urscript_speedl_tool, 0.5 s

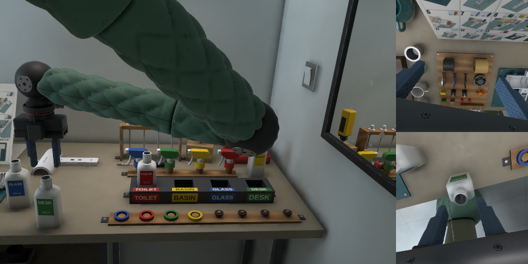R -361 393 766, 1 100 0, 100 -1 7, 45. L -960 276 1049, 0 100 0, 100 0 -8, 110. Base. Camera 1383, 2 35 94, 100 -7 0

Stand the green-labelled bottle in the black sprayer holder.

speedl(in_tool([-0.001, -0.002, 0.017, 0.00, 0.00, 0.00]), a=5) # right
rq_move(151) # right
speedl(in_tool([0.000, 0.001, -0.001, 0.00, 0.00, 0.00]), a=5) # left
rq_move(0) # left
set_base([0.000, 0.000, 0.000])
